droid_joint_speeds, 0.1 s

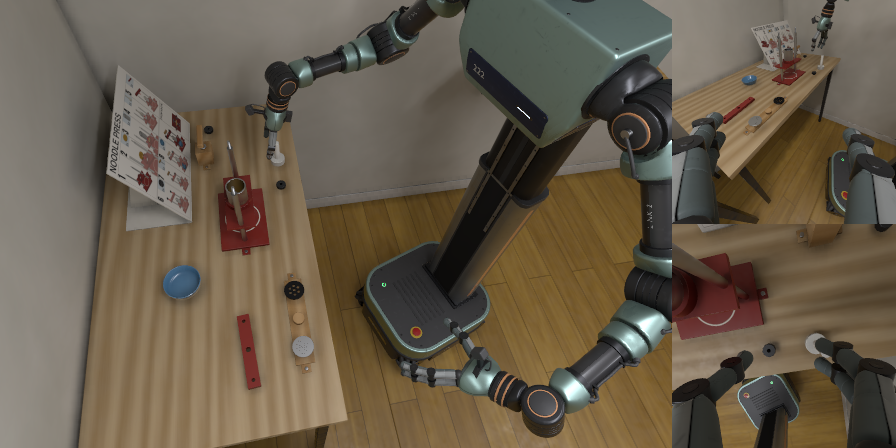R joints 0 34 90 30 -79 117, 464 -444 156, 20 -6 -98, -44 -90 -4, 68, tips 0 -43 145, 12 42 147, -12 42 146. L joints -6 43 82 111 -73 -13, 445 301 255, 29 -86 -41, -96 -27 -11, 126, tips 0 75 145, 12 -74 147, -12 -74 147. Torso joints 927. Base. Camera 793 426 1152, -31 -45 -84, -87 50 5

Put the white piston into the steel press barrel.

[0.10, 0.21, -0.45, 0.38, -0.17, -0.15, 0.46, 0.000, 0.000, 0.000, 0.000, 0.000, 0.000, 0.000, 0.000, 0.000, 0.00, 0.00, 0.00, 0.00, 0.00, 0.00, 0.00, 0.000, 0.000, 0.000, 0.000, 0.000, 0.000, 0.000, 0.000, 0.000, 0.000, 0.000, 0.000, 0.00]
